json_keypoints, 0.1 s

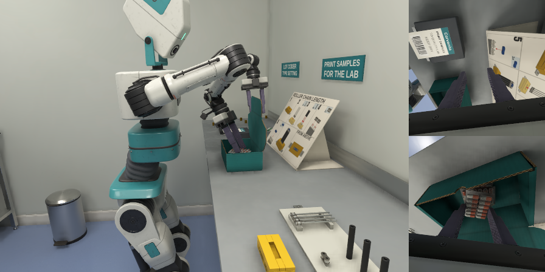R 391 -3 64, 40 -25 -88, 51 86 -1, 52. L 519 223 181, 6 -24 -97, 100 0 6, 50. Base. Camera 213 -1045 389, 3 97 -24, 100 -4 -4
{"right": {"points": [343.1, 27.0, 169.9, 372.9, -33.8, 64.5, 409.5, 28.3, 63.6]}, "left": {"points": [512.2, 252.2, 296.9, 554.2, 223.1, 182.8, 484.5, 222.9, 178.6]}, "base": [0.0, 0.0, 0.000]}

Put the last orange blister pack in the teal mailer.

{"right": {"points": [343.9, 26.5, 158.1, 374.7, -32.3, 52.3, 409.7, 27.5, 51.9]}, "left": {"points": [512.0, 252.6, 296.8, 554.1, 223.3, 182.8, 484.4, 223.2, 178.5]}}
